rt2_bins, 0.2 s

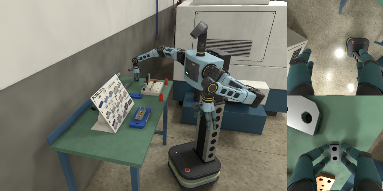R 368 -677 875, 0 0 -100, -22 -98 0, 28, tips 19 -22 131, 19 22 131, -19 23 131, -19 -23 131. L 299 480 1081, 0 0 -100, 0 -100 0, 112, tips 19 66 131, 19 -66 131, -19 -66 131, -19 66 131. Base. Camera 882 1248 1738, -26 -84 -47, -95 31 -3

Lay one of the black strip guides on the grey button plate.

0 128 128 128 128 128 128 212 128 133 128 128 123 128 128 123 128 128 132 128 128 128 128 128 128 128 0 128 128 128 128 128 128 128 128 128 128 128 128 128 128 128
